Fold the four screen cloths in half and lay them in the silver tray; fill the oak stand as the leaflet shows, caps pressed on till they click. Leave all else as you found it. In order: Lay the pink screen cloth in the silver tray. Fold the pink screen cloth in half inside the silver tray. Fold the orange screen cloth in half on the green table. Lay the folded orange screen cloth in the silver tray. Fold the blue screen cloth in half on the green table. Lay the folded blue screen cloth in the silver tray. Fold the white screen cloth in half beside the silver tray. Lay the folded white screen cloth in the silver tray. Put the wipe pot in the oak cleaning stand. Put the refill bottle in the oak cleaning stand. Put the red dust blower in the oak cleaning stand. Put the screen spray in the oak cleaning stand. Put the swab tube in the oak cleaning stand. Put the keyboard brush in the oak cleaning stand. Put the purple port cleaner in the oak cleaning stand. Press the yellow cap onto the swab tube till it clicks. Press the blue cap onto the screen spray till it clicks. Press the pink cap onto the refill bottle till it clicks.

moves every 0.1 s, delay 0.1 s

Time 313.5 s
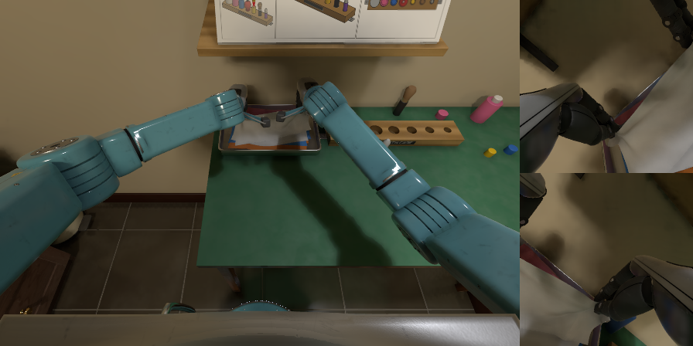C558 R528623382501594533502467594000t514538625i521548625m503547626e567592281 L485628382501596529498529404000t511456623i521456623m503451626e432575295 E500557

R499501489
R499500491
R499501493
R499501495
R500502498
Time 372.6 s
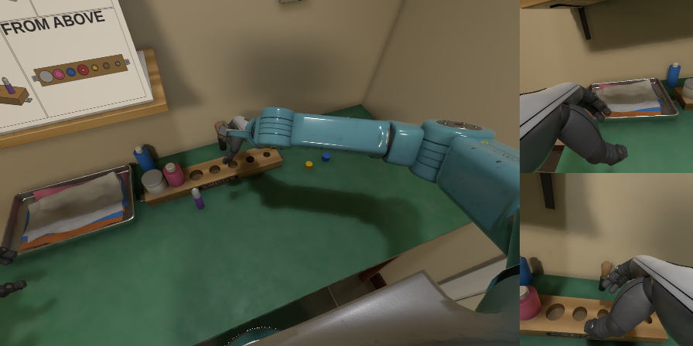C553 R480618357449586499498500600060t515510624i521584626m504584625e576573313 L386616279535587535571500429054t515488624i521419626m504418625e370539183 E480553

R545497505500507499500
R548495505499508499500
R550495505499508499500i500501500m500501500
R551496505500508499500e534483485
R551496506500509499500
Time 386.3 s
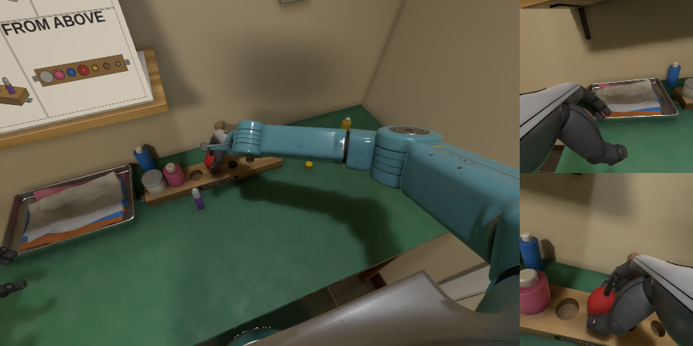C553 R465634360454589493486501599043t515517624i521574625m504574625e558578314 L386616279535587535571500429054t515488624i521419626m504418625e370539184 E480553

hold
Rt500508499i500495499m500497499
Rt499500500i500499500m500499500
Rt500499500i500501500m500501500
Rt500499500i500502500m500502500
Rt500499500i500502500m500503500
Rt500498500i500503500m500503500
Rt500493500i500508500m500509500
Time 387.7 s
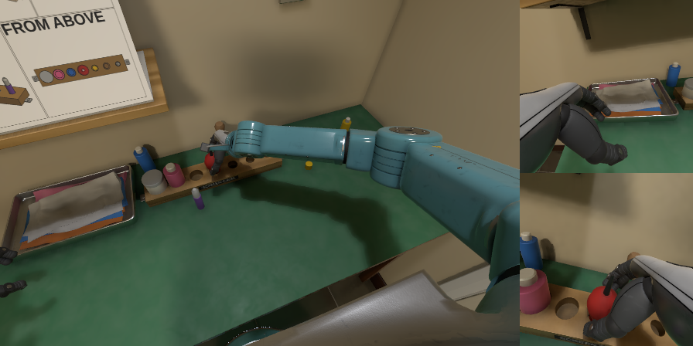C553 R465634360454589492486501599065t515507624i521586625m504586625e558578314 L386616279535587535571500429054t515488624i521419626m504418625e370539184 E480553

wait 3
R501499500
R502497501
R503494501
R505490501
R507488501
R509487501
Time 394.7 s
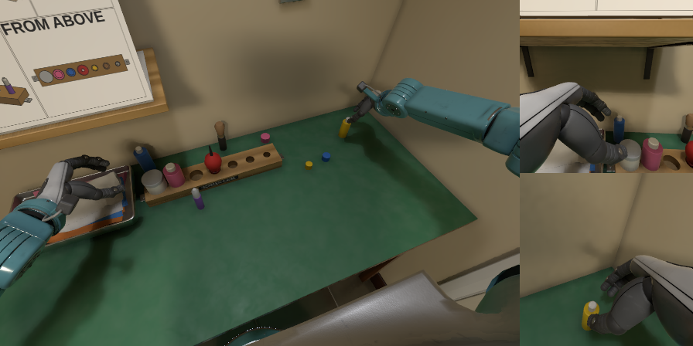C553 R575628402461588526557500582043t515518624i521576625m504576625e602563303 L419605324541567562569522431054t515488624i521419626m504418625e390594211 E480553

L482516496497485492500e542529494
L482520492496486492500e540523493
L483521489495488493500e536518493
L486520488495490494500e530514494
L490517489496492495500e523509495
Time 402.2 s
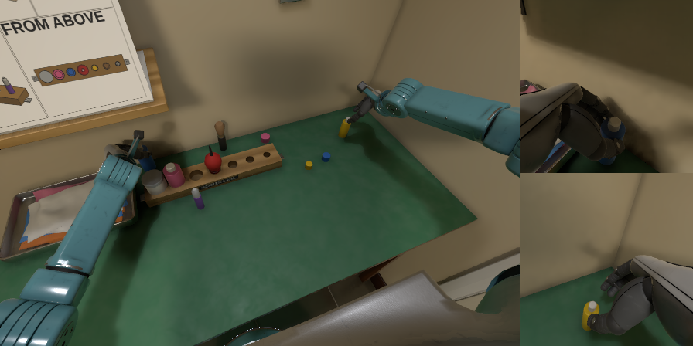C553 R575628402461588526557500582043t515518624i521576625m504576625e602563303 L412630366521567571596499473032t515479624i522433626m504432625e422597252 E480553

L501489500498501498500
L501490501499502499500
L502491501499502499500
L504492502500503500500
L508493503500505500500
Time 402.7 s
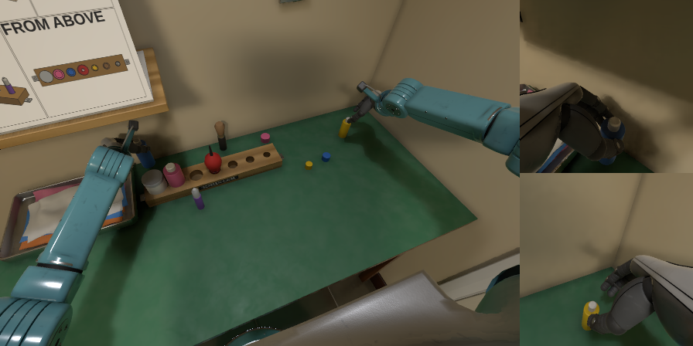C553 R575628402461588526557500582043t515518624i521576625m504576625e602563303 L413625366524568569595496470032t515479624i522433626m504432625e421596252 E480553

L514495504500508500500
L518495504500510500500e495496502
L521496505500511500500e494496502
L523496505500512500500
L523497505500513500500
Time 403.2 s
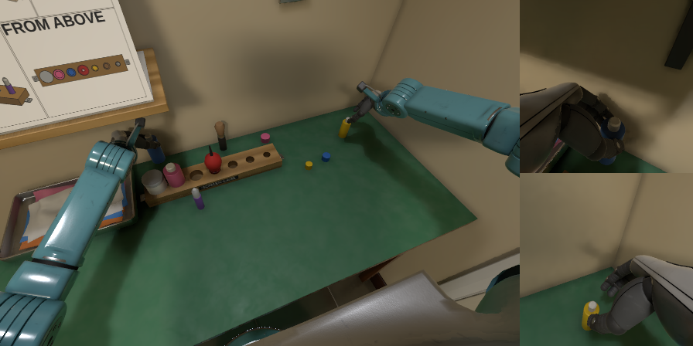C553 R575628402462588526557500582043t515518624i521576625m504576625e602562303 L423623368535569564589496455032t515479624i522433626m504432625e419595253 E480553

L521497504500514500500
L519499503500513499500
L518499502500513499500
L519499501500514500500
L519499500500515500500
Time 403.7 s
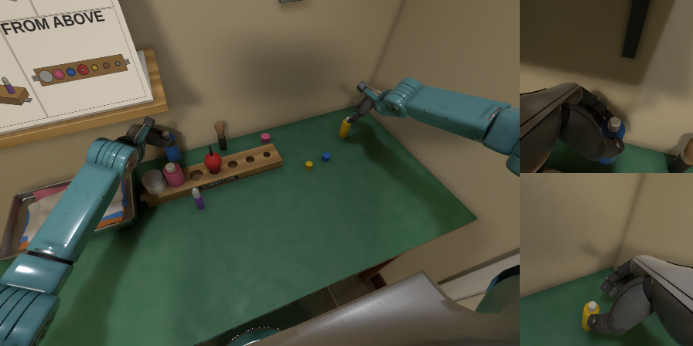C553 R575628402462588526557500582043t515518624i521576625m504576625e602562303 L434622369550568553576496435032t515479624i522433626m504432625e417592255 E480553

L518499499500515500500
L517499498500514500500
L515500496500513500500
L512499495500512500500
L510500492500512500500
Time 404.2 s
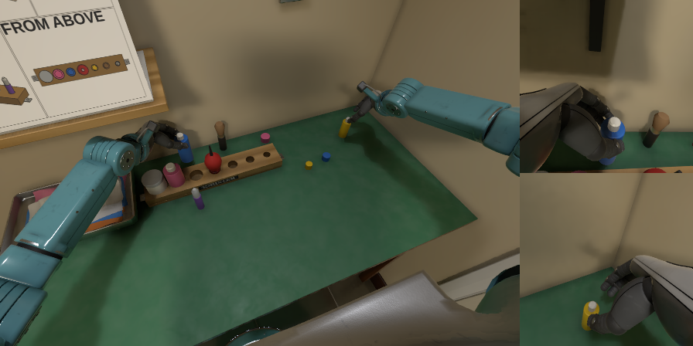C553 R575628402461588526557500582043t515518624i521576625m504576625e602562303 L444622368561569539556497417032t515479624i522433626m504432625e414589257 E480553

L509500489500511499500
L509501486500510499500t503480495i499515495m501504499e488497494
L508501485500509500500
L507501486500507500500
L506502488500505500500
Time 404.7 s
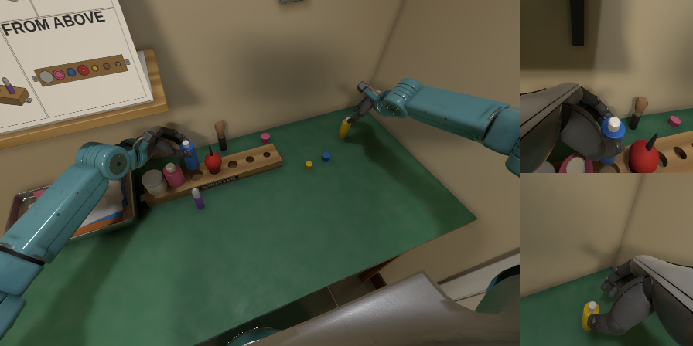C553 R575628402461588526557500582043t515518624i521576625m504576625e602563303 L449622361568568527540497409031t515479624i522433625m504432625e408588255 E480553

L504502491
L502502493
L502502494
L502502495
L501502496
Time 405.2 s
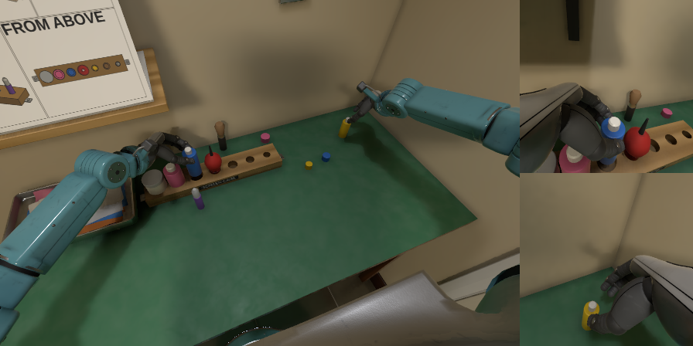C553 R575628402461588526557500582043t515518624i521576625m504576625e602563303 L451623356568568525538497407031t515479624i522433625m504432625e407589252 E480553

L501502497
hold
hold
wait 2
L499500500499500500500
L499501500
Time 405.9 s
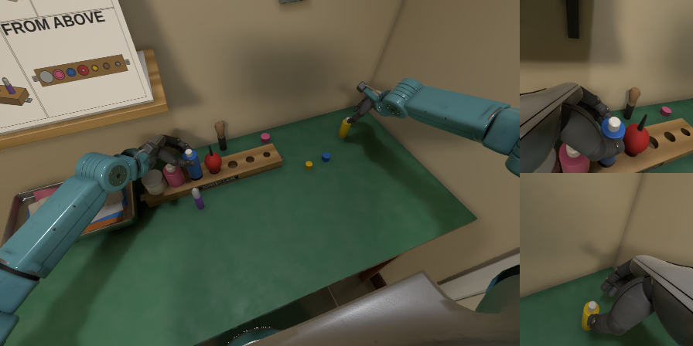C553 R575628402461588526557500582043t515518624i521576625m504576625e602563303 L451624355568568525538497407031t515479624i522433625m504432625e406590250 E480553

L500502500
L500502500
L500502500
L500502500
L500503500
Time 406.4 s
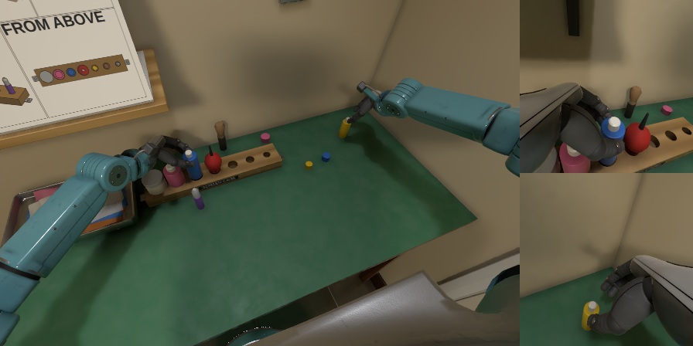C553 R575628402461588526557500582043t515518624i521576625m504576625e602563303 L451625355568569525538496407031t515479624i522433625m504432625e407590251 E480553

L500503500
L500503500t504481495m500503499
L500503500
L500503500
L500504500
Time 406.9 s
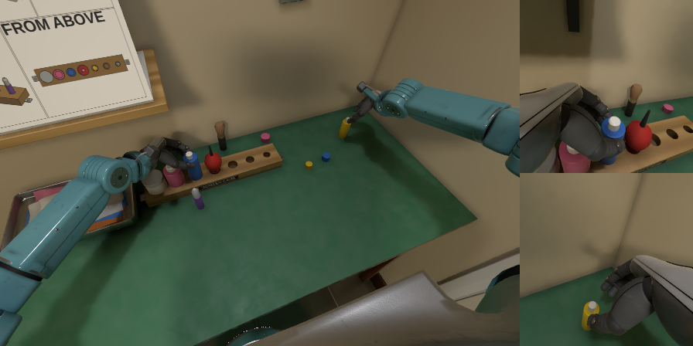C553 R575628402461588526557500582043t515518624i521576625m504576625e602563303 L451627355568569525538496407032t517479624i522433626m504432625e407591251 E480553

L500505500
L501505499
L501505499
L500504500t501481496
L500504500
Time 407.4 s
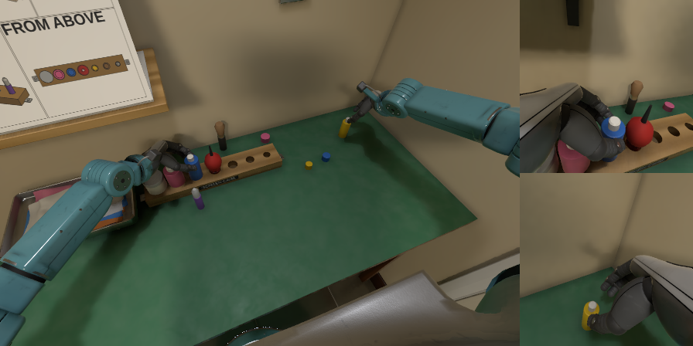C553 R575628402461588526557500582043t515518624i521576625m504576625e602563303 L451630355568569525537496407031t517479624i522433625m504432625e408591250 E480553

L500503500
hold
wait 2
Lt501490498i499508498m500502500
Lt501500500i500501500m500501500
Lt500501500i500499500m500499500
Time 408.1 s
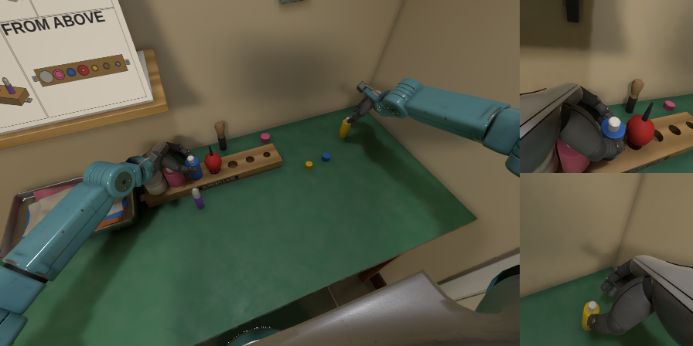C553 R575628402461588526557500582043t515518624i521576625m504576625e602563303 L451631355568569525537496407032t516480624i521433625m504432625e408591250 E480553

Lt500501500i500498500m500498500
Lt500501500i500498500m500497500
Lt500502500i500498500m500497500
Lt500507500i500490500m500491500
Lt500507500i500489500m500491500
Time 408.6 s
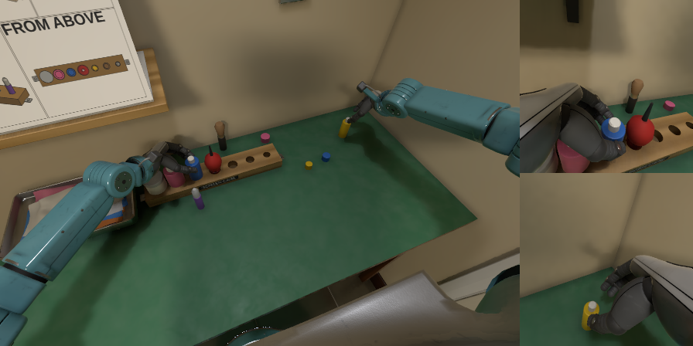C553 R575628402461588526557500582043t515518624i521576625m504576625e602563303 L451630355568569525537496407039t516483624i521429626m504428625e408591251 E480553

Lt500504500m500493500
L500501500t499500500
Lt500498500
hold
L500500500
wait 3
L499499500
L499497499
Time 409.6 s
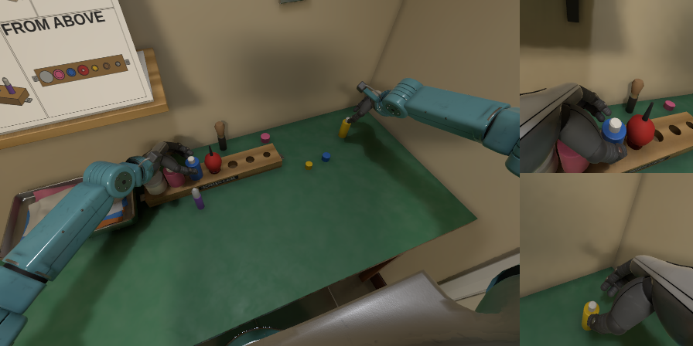C553 R575628402461588526557500582043t515518624i521576625m504576625e602563303 L451631355568569525537496407052t515486624i521419626m504420625e408591251 E480553

L497494499
L496491499
L495489499
L494488498
L492488497
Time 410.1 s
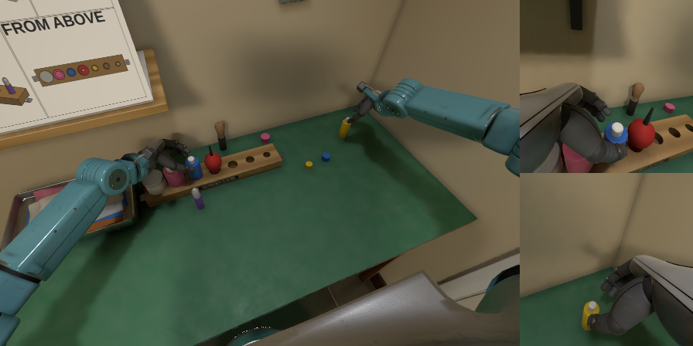C553 R575628402461588526557500582043t515518624i521576625m504576625e602563303 L449627355568569525537496407052t515486624i521419626m504420625e406591250 E480553

L492488497
L493489495
L494489492501499500500
L496491487501497500500
L496492482502496501500
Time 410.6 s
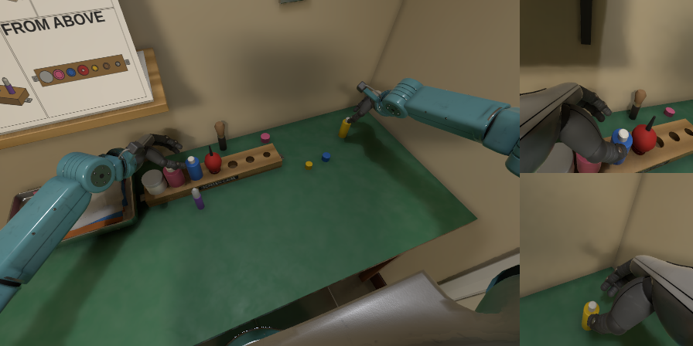C553 R575628402461588526557500582043t515518624i521576625m504576625e602563303 L445621352568569526538496408052t515486624i521419626m504420625e402590247 E480553

L497493478502495501500e491508477
L496494476502494500500e491508475
L494497475501494500500
L491500473500494501500
L488501470499494501500
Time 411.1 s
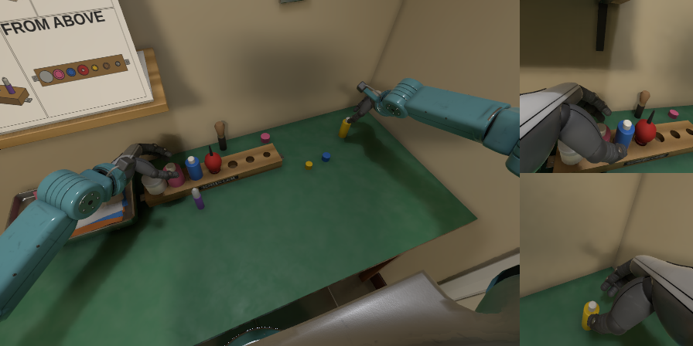C553 R575628402461588526557500582043t515518624i521576625m504576625e602563303 L443617341564568534547500412052t515486624i521419626m504420625e398594235 E480553

L485502467499494502500
L484503465498494503500
L483503465498494503500
L485503467498494503500
L488504469498495503500
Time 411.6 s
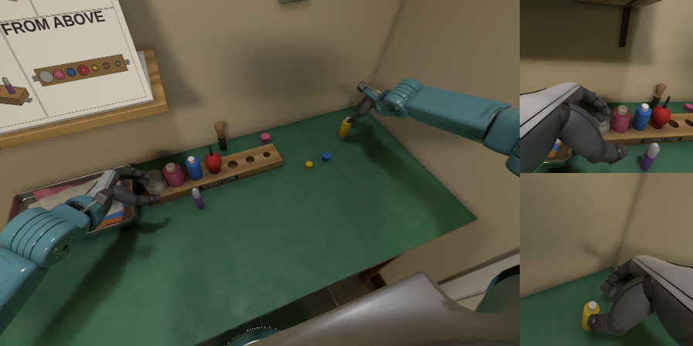C553 R575628402461588526557500582043t515518624i521576625m504576625e602562303 L434618324557572540557500418052t515486624i521419626m504420625e393596217 E480553

L491505472498496502500
L493506475498497502500
L494507476498498502500e494493479
L496508475498498502500e494492479
L496509476498498502500
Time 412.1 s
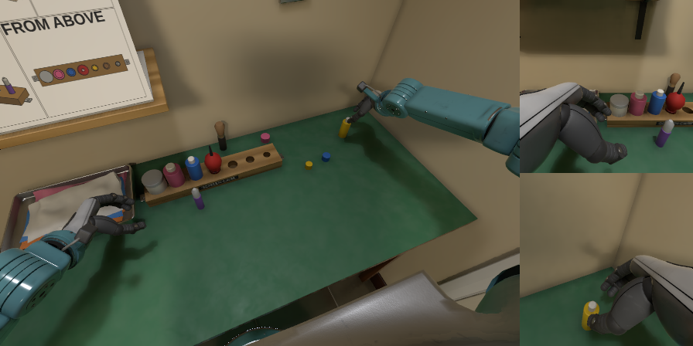C553 R575628402461588526557500582043t515518624i521576625m504576625e602563303 L429621309551575542563500423052t515486624i521419626m504420625e390594203 E480553

L497509477498498502500
L497509480498498501500
L498508482499498501500
L499507486499499501500
L499505491499499501500
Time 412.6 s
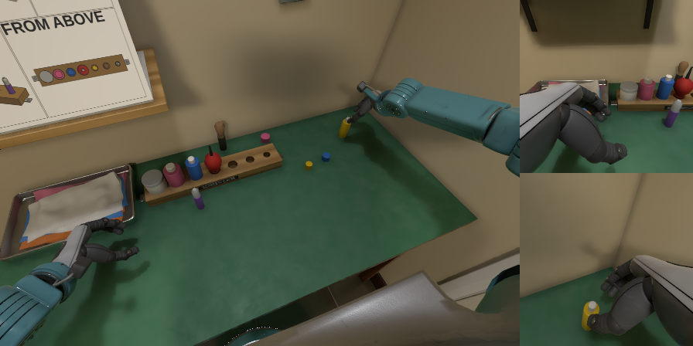C553 R575628402461588526557500582043t515518624i521576625m504576625e602563303 L427626297547578541566500425052t515486624i521419626m504420625e389591192 E480553

L499503495
L500501498
hold
hold
R498502501
R497505502
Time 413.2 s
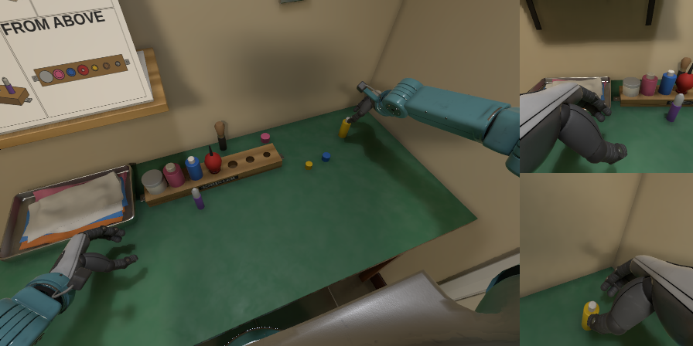C553 R575628402461588526557500582043t515518624i521576625m504576625e602563303 L427627294546579541567500426052t515486624i521419626m504420625e389590190 E480553

R497507503
R497508503500501500500
R496509502
R497509502
R498507502
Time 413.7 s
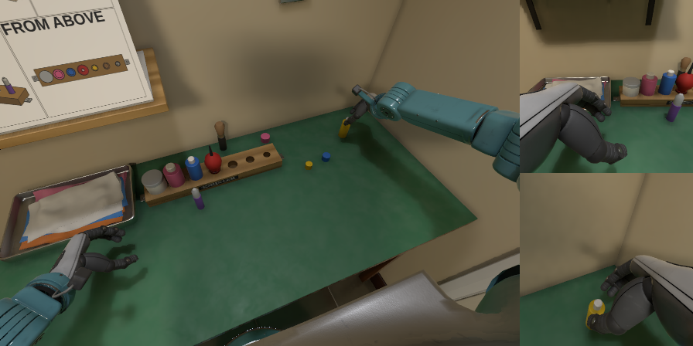C553 R573631403462588527558500582043t515518624i521576625m504576625e599565305 L427627294546579541567500426052t515486624i521419626m504420625e389590190 E480553

R499507502
R499507502
R499507501
R499507500
R499506500
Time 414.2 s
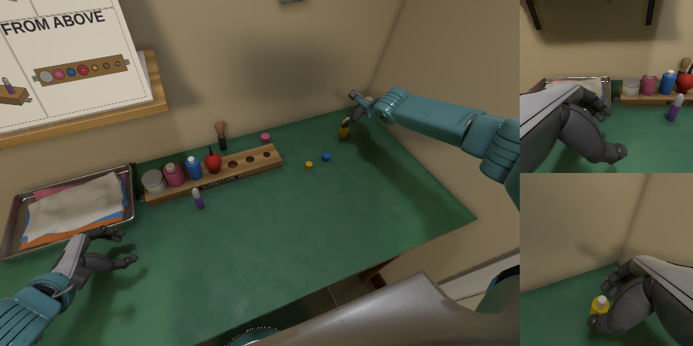C553 R572635404462588527558500582043t515518624i521576625m504576625e596567306 L427627294546579541567500426052t515486624i521419626m504420625e389590190 E480553

R500504501
R500503501
hold
hold
Rt500503500i500498500m500497500
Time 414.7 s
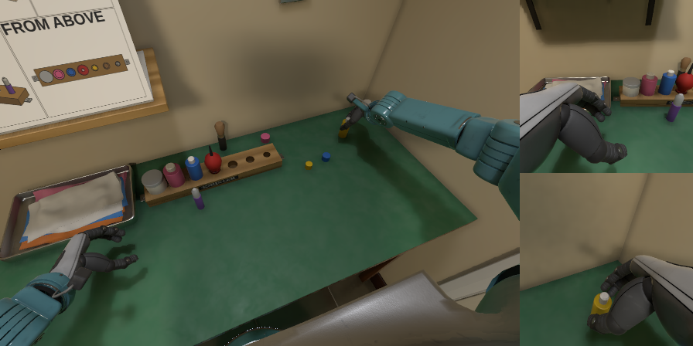C553 R572637404462588527558500582043t515518624i521576625m504576625e595568306 L427627294546579541567500426052t515486624i521419626m504420625e389590190 E480553

Rt500505500i500495500m500495500
Rm500495500
Rt500504500i500496500m500495500
Rt500504500i500496500m500495500
Rt500504500i500496500m500495500
Rt500504500i500496500m500495500
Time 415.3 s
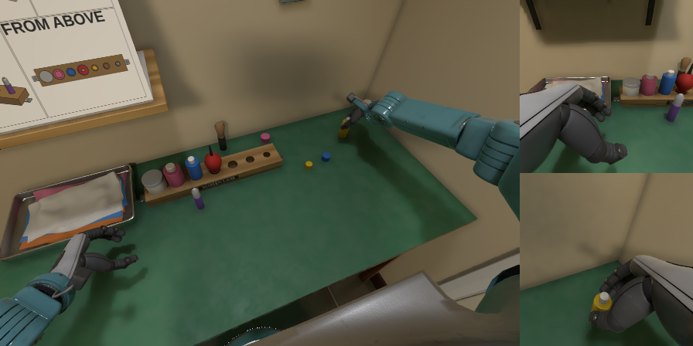C553 R572638404462588527558500582031t515524624i521570625m504569625e595568306 L427627294546579541567500426052t515486624i521419626m504420625e389590190 E480553

Rt500504500i500496500m500495500
Rt500499500i500496500m500499500
Ri500496500
Rt500503499i501500500m500498499
Rt500510498i500498499m500496499
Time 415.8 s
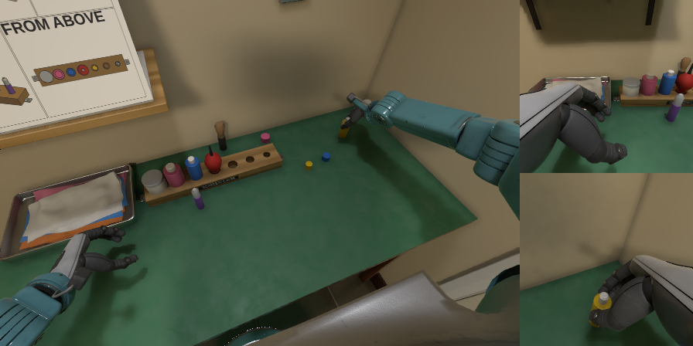C553 R572637404462588527558500582025t515524625i521564625m504565626e595568306 L427627294546579541567500426052t515486624i521419626m504420625e389590190 E480553

Rt501514497i500495498m500495498
Ri499494498
Ri499494498
hold
hold
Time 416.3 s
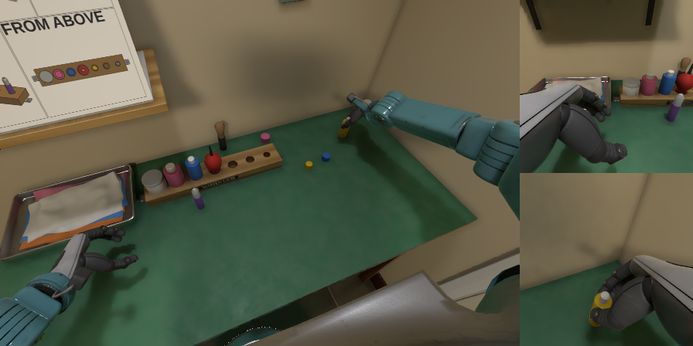C553 R572637404462588527558500582022t516527624i521564625m504564625e595568306 L427627294546579541567500426052t515486624i521419626m504420625e389590190 E480553

hold
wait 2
R499497500
R499494499
R499491499499500499500
R499490500
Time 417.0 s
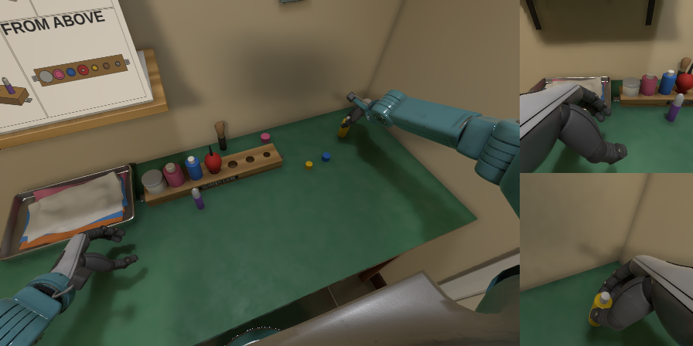C553 R572636404462588527558500582022t516527624i521564625m504564625e596568306 L427627294546579541567500426052t515486624i521419626m504420625e390590190 E480553

R498489500499500499500
R498488499499500499500
R498488499
R496490499
R492492497500498500500e503493501
